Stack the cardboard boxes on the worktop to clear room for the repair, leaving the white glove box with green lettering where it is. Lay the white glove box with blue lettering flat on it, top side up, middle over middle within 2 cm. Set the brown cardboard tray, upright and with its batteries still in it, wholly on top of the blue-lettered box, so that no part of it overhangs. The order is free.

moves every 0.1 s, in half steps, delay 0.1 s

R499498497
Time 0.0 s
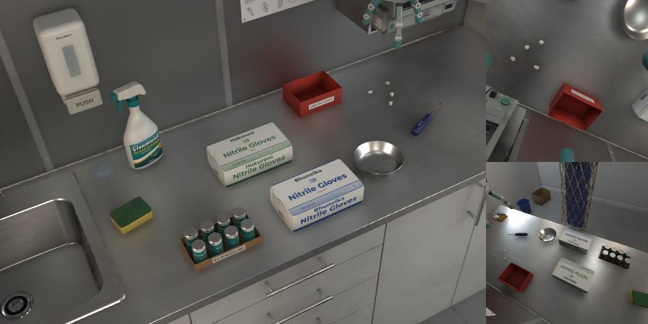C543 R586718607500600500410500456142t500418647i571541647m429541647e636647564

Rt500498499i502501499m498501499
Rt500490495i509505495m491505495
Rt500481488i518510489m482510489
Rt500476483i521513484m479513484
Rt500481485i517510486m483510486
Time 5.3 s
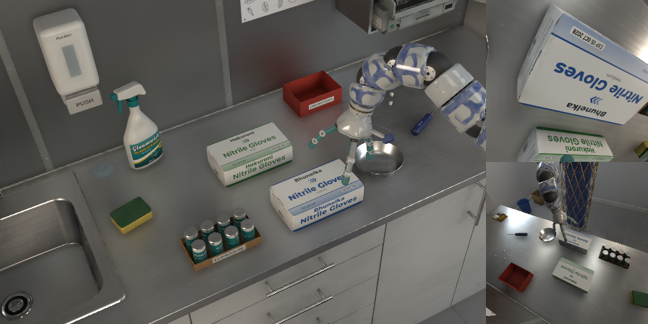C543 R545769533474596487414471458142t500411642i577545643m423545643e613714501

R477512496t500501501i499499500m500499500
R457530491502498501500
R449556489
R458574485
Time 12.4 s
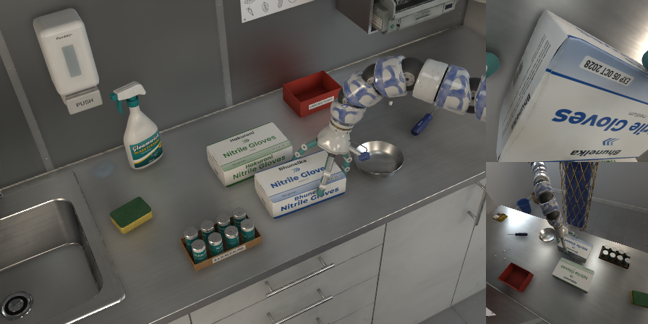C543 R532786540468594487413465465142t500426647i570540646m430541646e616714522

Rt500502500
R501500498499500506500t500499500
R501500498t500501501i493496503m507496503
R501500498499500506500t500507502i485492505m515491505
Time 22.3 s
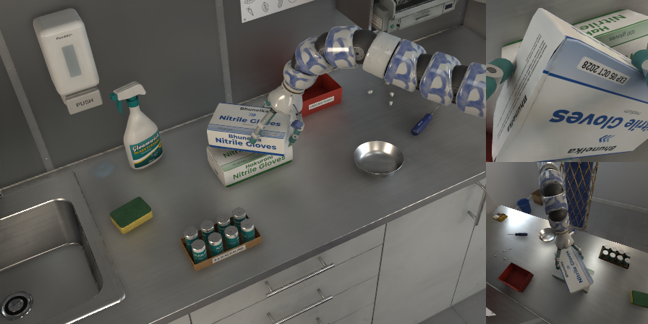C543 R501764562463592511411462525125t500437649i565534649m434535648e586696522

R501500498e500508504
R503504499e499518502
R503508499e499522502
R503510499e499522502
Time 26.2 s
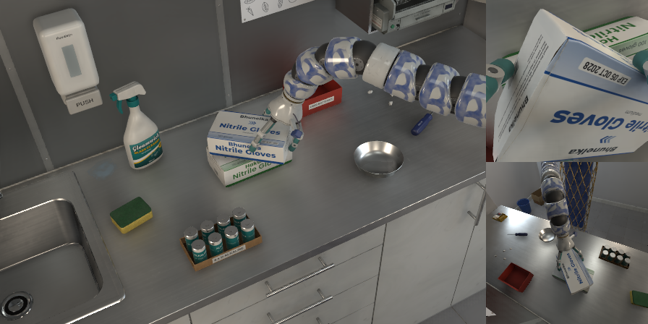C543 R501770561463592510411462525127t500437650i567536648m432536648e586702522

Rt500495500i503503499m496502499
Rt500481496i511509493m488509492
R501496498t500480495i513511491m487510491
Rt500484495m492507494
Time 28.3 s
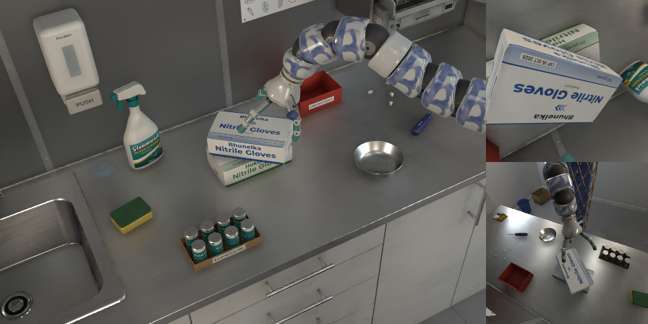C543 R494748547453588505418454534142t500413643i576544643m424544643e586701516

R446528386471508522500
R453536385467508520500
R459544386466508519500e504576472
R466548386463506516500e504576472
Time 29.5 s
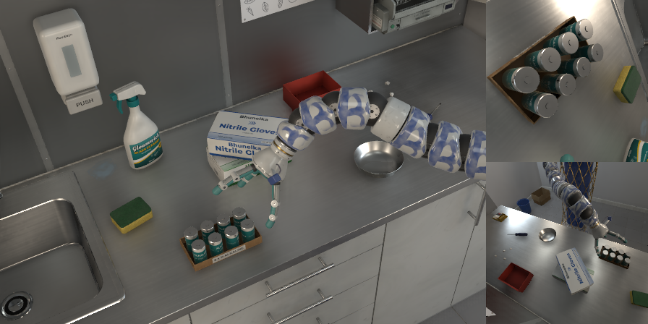C543 R481767500437571469430465562142t500412643i576544643m424544643e589729503

hold
hold
R491522492t500507504i496498503m503498503
R479544488t500512504i491495504m508495504
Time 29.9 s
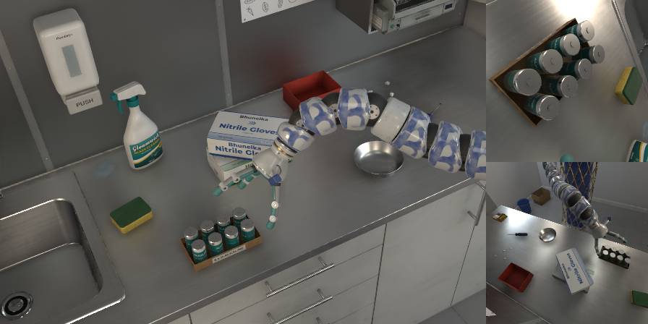C543 R481767500436571469430465562142t500413644i576544643m424544643e589729503

R471566483t500511503i490495504m509495504
R471572483t500501500i497499501m503498501
R477568487502500501500t500507503i487493505m513492505
R485560489t500501500i498498500m503498500
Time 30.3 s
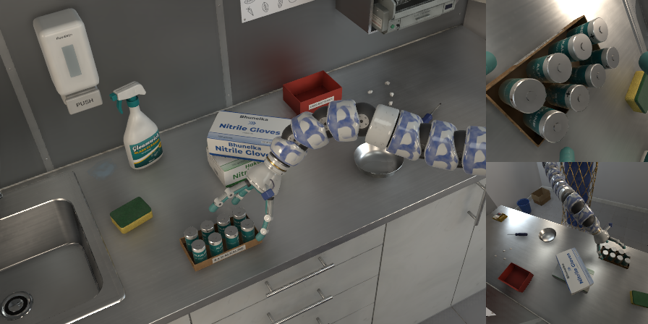C543 R476778498437571468430465562142t500421647i568540647m431540646e586729503

R491548492t500502501i489493503m511494503
R492538493t500511503i478487502m523487502
R496520495t500499499i502501499m498501499
Rt500508500i495497500m506497500
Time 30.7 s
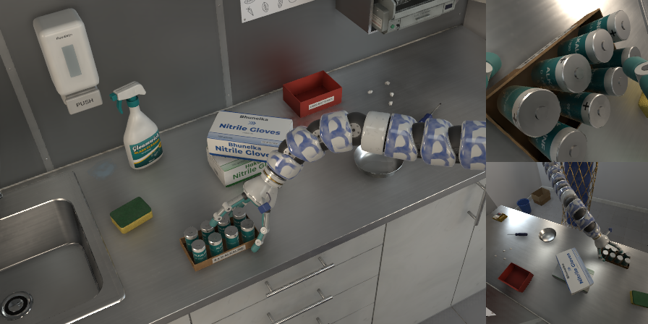C543 R474787497437571469430465562111t500431650i551529651m447533650e583728503

Rt500493497i515509496m485506496
Rt500492497m490505497
Rt500490497m489506497
Rt500492497m494503498
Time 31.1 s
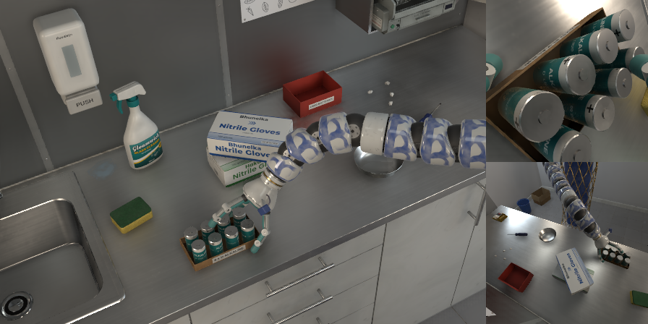C543 R474787496437571469430465562133t500425647i564537647m436538647e583728503

Rt500494498
Rt500497499m501499500
Rt500516504m511493503
hold
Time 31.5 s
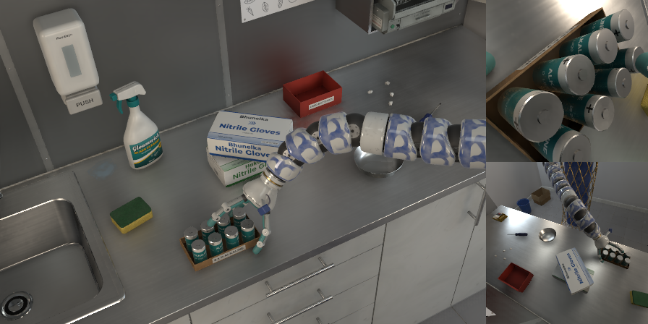C543 R474787496437571469430465562135t500423646i565538647m436538647e583728503

Rt500515503m508494502
hold
Rt500502500m502498500
Rt500503500m504497500
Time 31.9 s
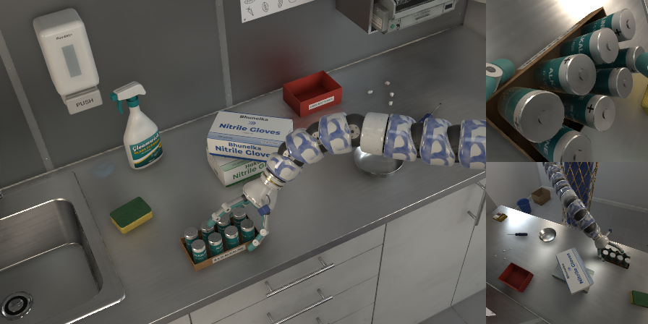C543 R474787496437571469430465562119t500438649i565538647m443533649e583728503

Rt500506501m505497501
Rt500508501
Rt500510501
hold
Rm505496500
Rt500508500
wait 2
R508496502
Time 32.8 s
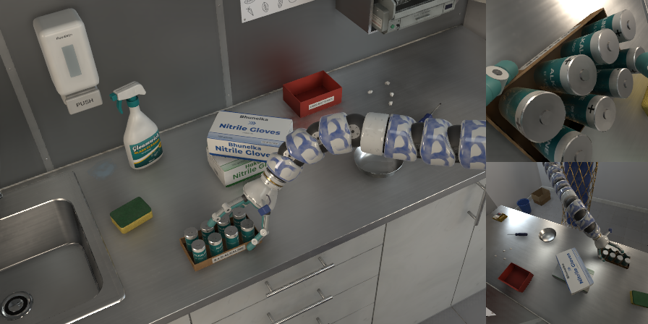C543 R474787496437571469430465562117t500441650i565538647m444533648e583728503

R524496507
R547498511
R571502513e565574496
R586502515e572568495
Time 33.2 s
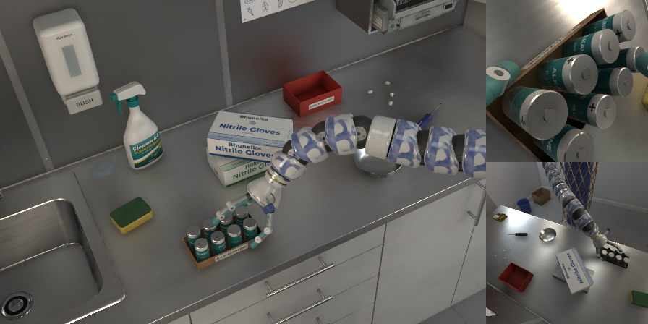C543 R480787498436571469430464562116t500443650i565538647m444535648e589737502

R592500516e576552493
R592496516e568552482
R593498514e563550474
R587498513
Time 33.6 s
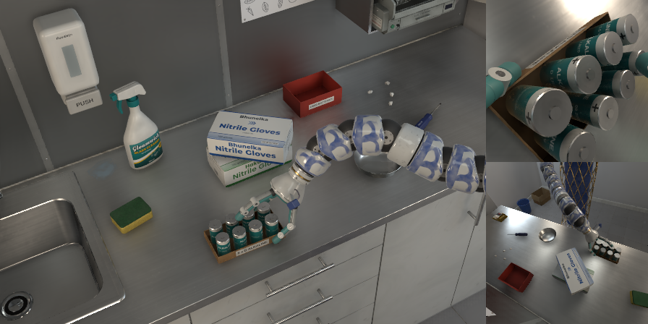C543 R495787500436570469430464562116t500444650i565538647m444536648e602747498

R581500512
R569500508
R555500504m506493501
R538500501
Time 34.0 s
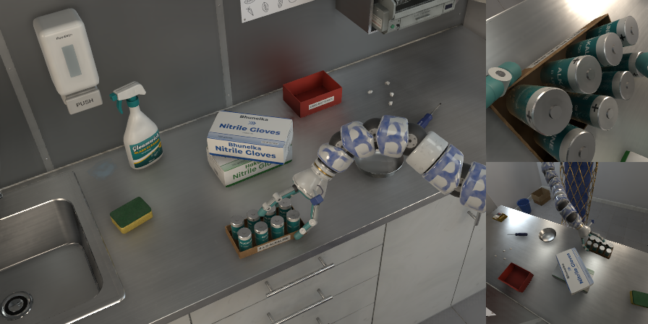C543 R507787503436570469431464562116t500444650i565538647m444536648e609754494

hold
R507498500
R503498499
hold
R503498499500500500500m505493501
Rt500502500m502496501
R501496498t500499500m499500500
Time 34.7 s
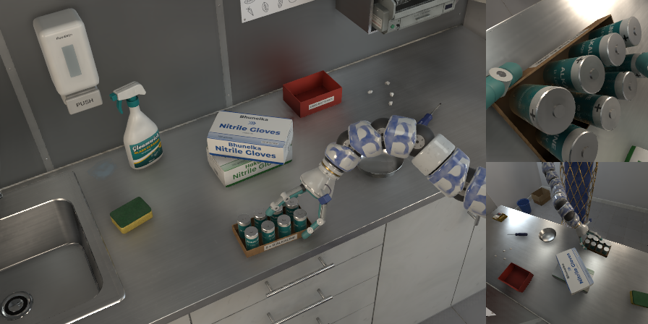C543 R510788503436570469430464562115t500445650i565538647m445537648e611755493

Rt500497500i502501500m498501500
Rt500495500i504503500m496502500
Rt500489500i505503500m492502500
R499496497t500484498i501500500m492501499
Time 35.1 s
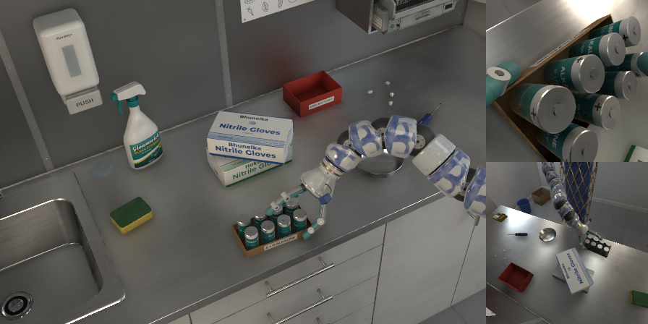C543 R510787503436570469430464562123t500441650i568540647m442539648e610755493

Rt500486497i497498500m494499499
Rt500491497
Rt500495498m498499499
hold
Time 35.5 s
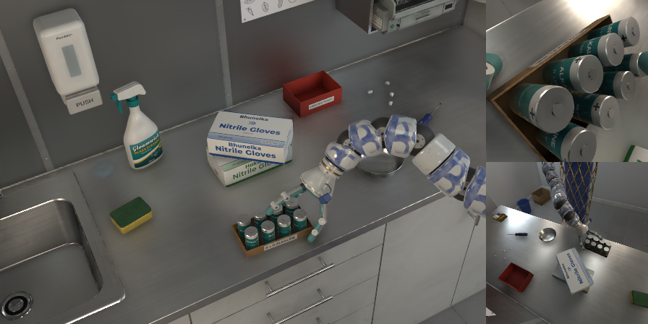C543 R510787503436571469430464562135t500426647i566538647m435539647e610755493

R501476498
R501442498499500497500t500498500m499500500
R501408498504496498500t500499500
R501392498510492494500
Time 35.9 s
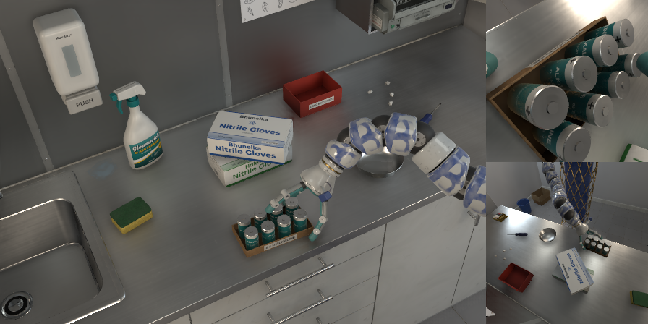C543 R510782503437571469430465562138t500423647i566538647m434539646e609750493

R502408501521484491500
R503444502528478488500
R502476504531474486500
R503496502532472484500
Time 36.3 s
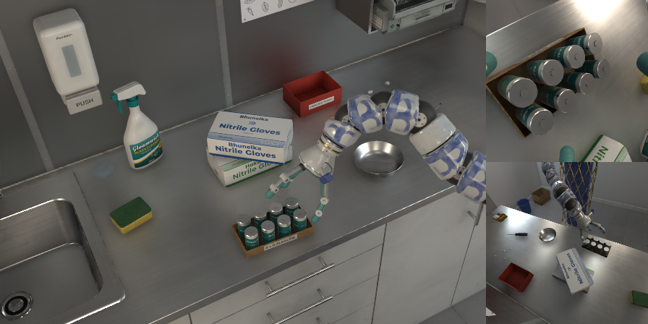C543 R510768504443577472423461551138t500423647i566538647m433539647e603740495

R503502502533470482500
R503504502532468481500
R502502501530468480500
R503504502528468479500
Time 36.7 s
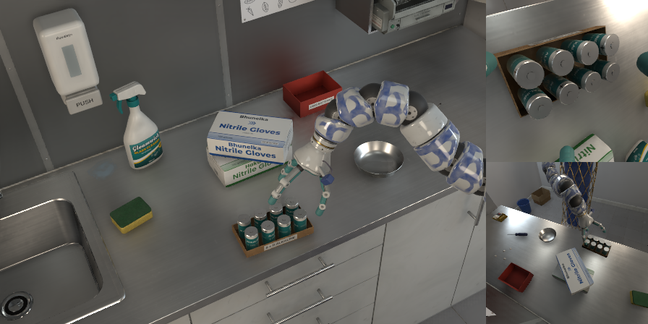C543 R511769504455587479412462529138t500423647i566538647m433539647e597733495

R504506500528466479500
R503502502527466481500
R503502502525466480500e465440496
R503508502523464476500
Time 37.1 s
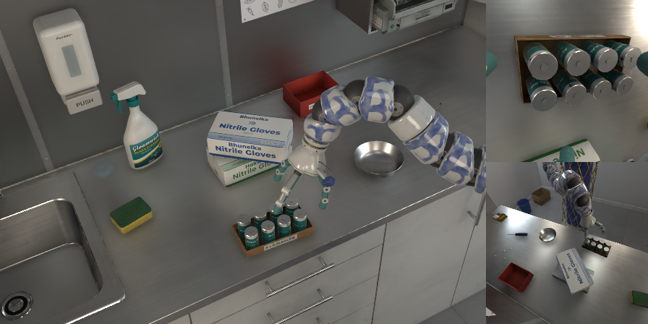C543 R512770505469594486405469505138t500423647i566538647m433539647e591725494

R505506503521464475500e470426508
R503502502520464477500
R504504500517466478500
R503502502515466478500
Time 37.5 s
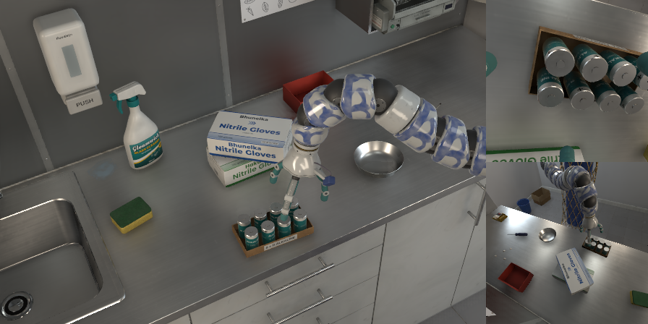C543 R513772506485599493403484481138t500423647i566538647m433539647e585713495

R504506500512470479500
R503500502510474483500
R504500500507482488500
hold
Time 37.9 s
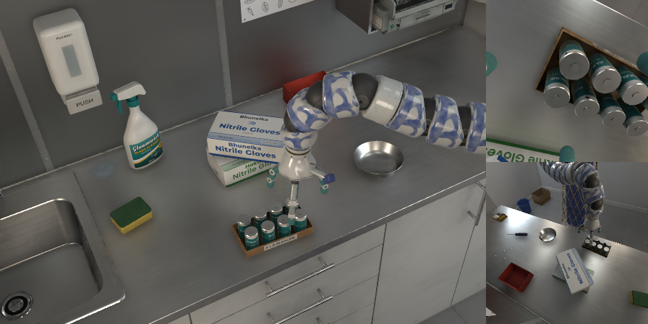C543 R513773507497600499407497464138t500423647i566538647m433539647e580702496

hold
hold
hold
hold
R493522496
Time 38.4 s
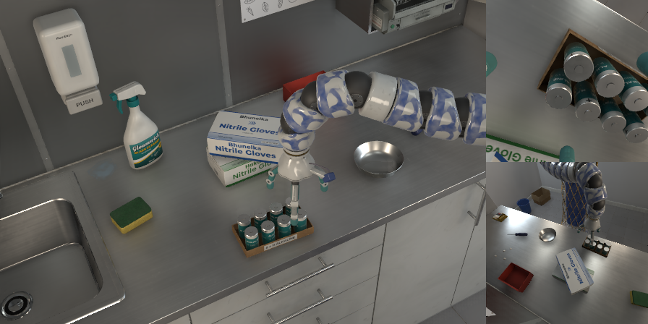C543 R514773507499600500408499461138t500423647i566538647m433539647e580701496

R486546492499500502500
R481568489
R481574489
R485570489
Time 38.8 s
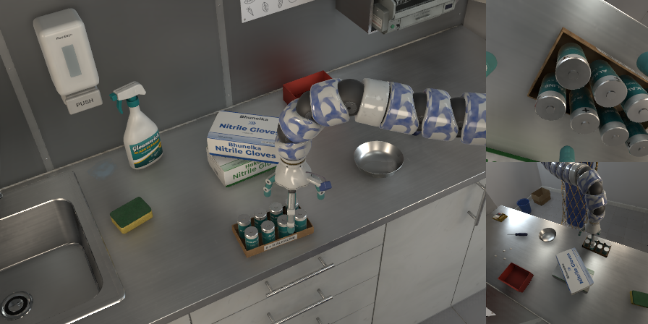C543 R511782506499600499408499461138t500423647i566538647m433539647e576702495

R489562491
R494550494
R496536495
R501522498
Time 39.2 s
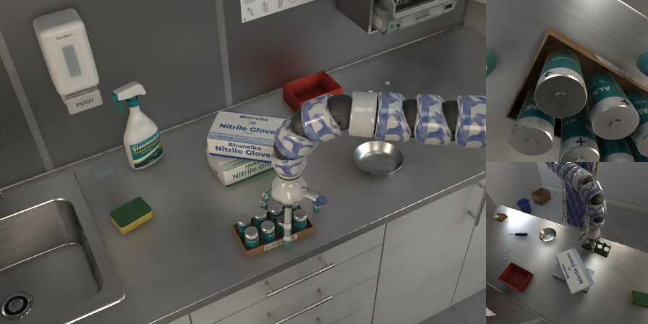C543 R509792505498600499408498462138t500423647i566538647m433539647e573705493

hold
R503502499
hold
hold
hold
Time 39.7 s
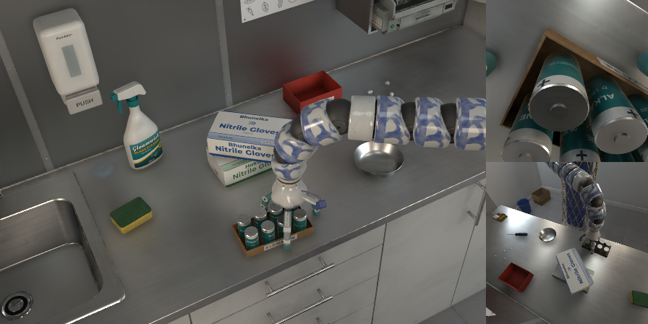C543 R509793505498600499408498461138t500423647i566538647m433539647e573706493

hold
hold
R502498501
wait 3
Rt500505500i496497500m504497500
hold
Rt500505500i496498500m504498500
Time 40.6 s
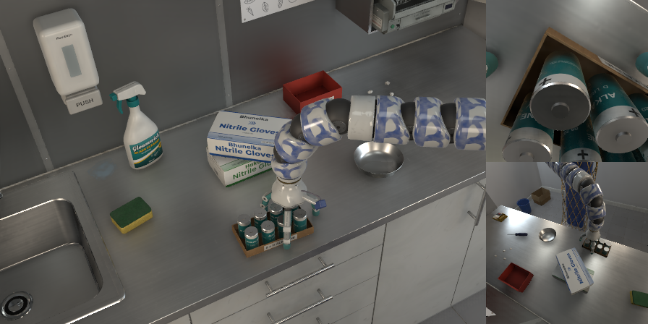C543 R509793505498600499408498461130t500427647i563536647m436536647e573705493

Ri496498500m504498500
Rt500502500i496498500m504498500
Rt500502500i496498500m504498500
Rt500503500i496498500m504498500
Rt500503500i496498500m504498500
Rt500503500i496498500m504498500
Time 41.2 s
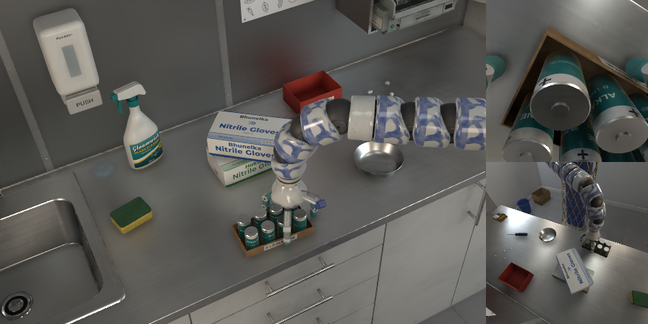C543 R509793505498600499408498461118t500431647i557533647m442533647e573705493

Rt500503500i496497500m504498500
Rt500503500i500499500m504497500
Rt500503500i501500500m504497500
Rt500501500i500501500m500499500
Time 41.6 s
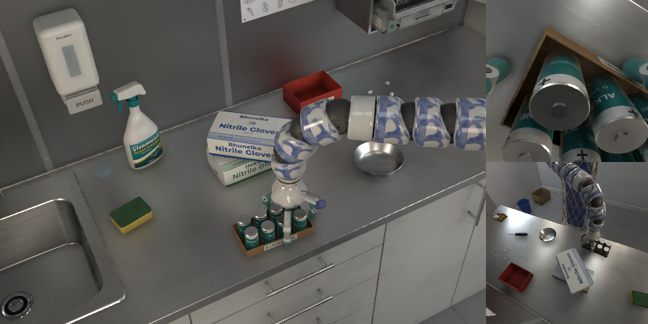C543 R509793505498600499408498461111t500436647i557532646m446531646e573705493

Rt500505501i490495501m508495501
Rt500514501i477487500m521488500
Rt500525499i465480496m533481496
Rt500524498i463480495m536481494
hold
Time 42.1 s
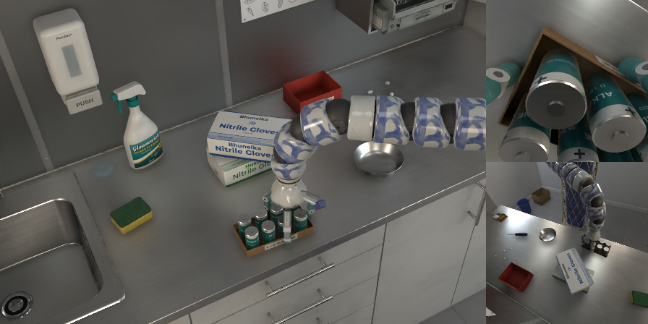C543 R509793505498600499408498461099t500446648i553527647m448526647e573705493

Rt500518498i464483494
R503496499
R503478499i464484494
R504454500502500501500m536485494
R503420502501502503500
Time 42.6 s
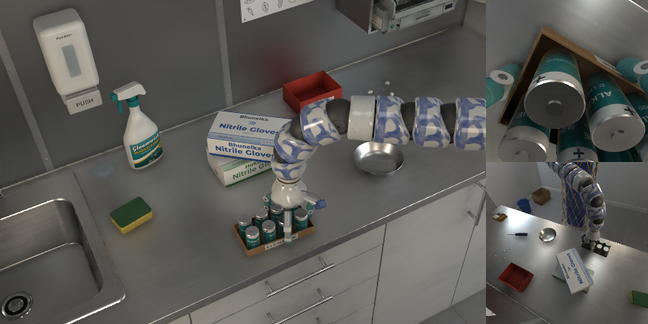C543 R509792505499600499408498461098t500446648i553527647m448526647e574704493

R505392507499504506500
R509368521498508508500
R513364542498514508500
R520376565497524505500
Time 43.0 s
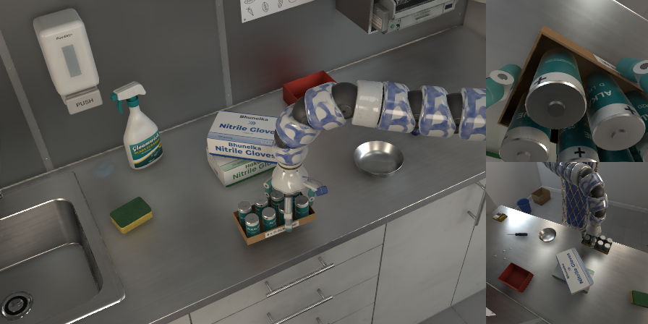C543 R510776507497600500407497464098t500446648i553527647m449526647e578696497

R529398586498534503500e524470555
R533414602498540503500i463485494e525476561
R538428610498542503500
R540440611498542503500
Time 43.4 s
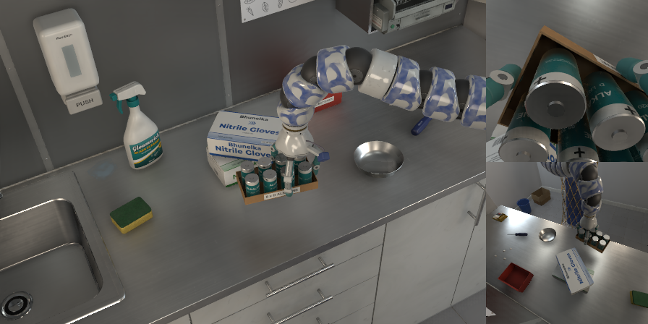C543 R514762519497600500402497479098t500446648i553527647m449526647e580692504

R542452607501540503500e534458577
R547464608501540503500
R548472606501540503500
R541482597500538504500i463486494m536486493
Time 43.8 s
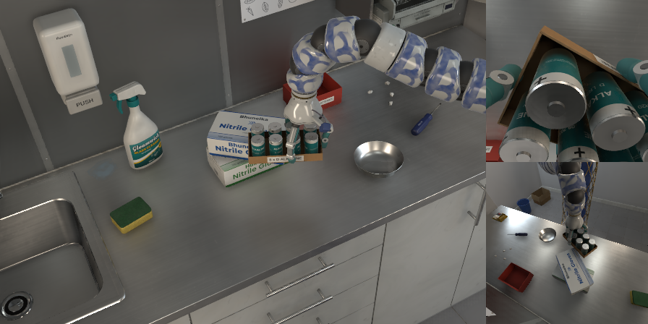C543 R521754541497600501400497507098t500446648i553527647m449526647e586685519

R532496585500534504500
R516508560502524504500
R500518537502514504500
R492518514
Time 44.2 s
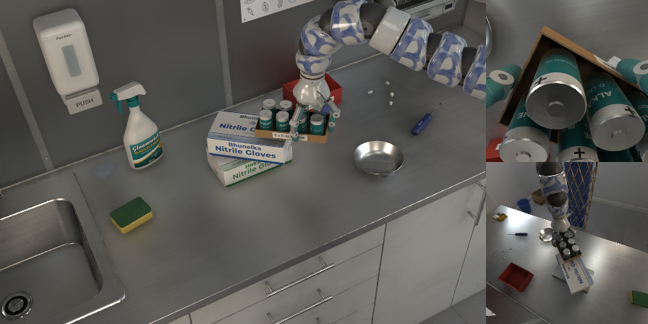C543 R526755555496600501403496525098t500446648i553528647m448526647e588683525

hold
R496496500
Rm537487493
hold
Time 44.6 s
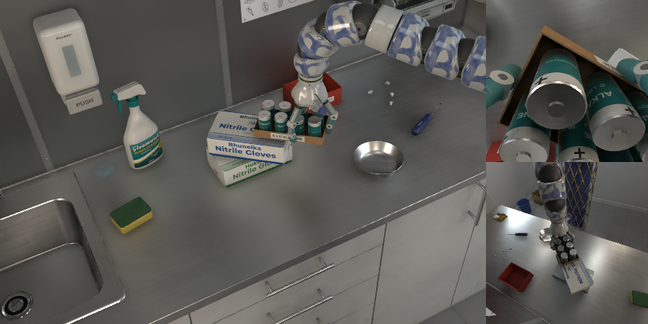C543 R525757556497600501404496526098t500446648i553527647m448526647e587681525

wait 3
R499490497
Ri462486494m537487493
hold
R498490499
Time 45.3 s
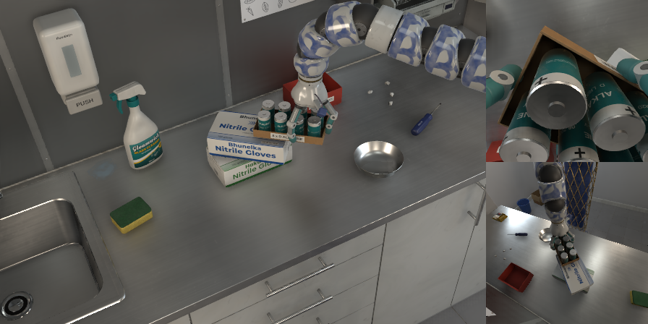C543 R525757556497600501404496526098t500447647i553528647m449526647e587681525

hold
hold
Rt500491500
Rt500492501i474491498m525492498
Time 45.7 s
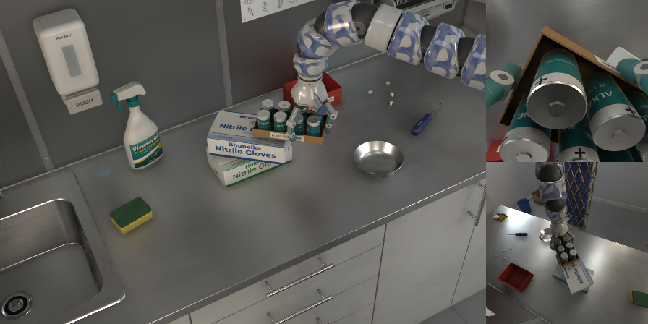C543 R524757556496600501404496526098t500445648i553527647m449526647e586680525

Rt500482498
R501492498t500478494i475497498m525498498
Rt500478494
Rt500479492
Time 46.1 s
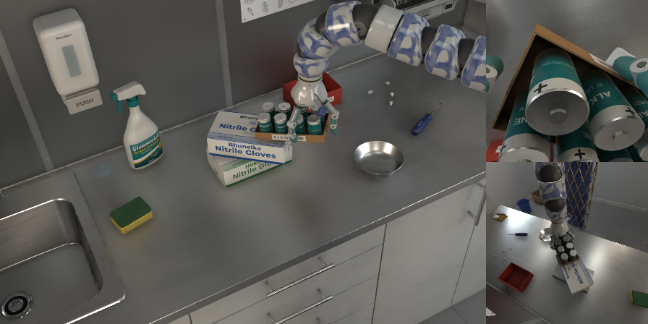C543 R524757556496600501404496526113t500421643i553524647m448522647e587681525

Rt500486494
Rt500488495
Rt500492497
Rt500494498
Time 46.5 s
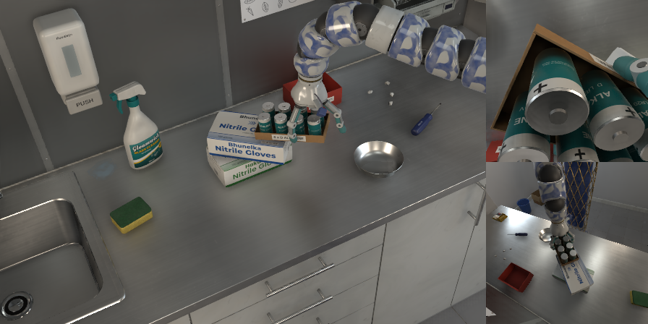C543 R524757556496600501404496526123t500406637i553524647m448522647e587682525

hold
hold
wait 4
R504492498
hold
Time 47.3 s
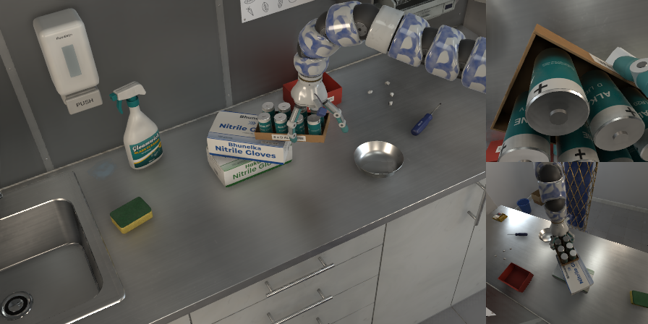C543 R524757556496600501404496526126t500401636i553524647m448522647e587681525

hold
R501492498
hold
hold
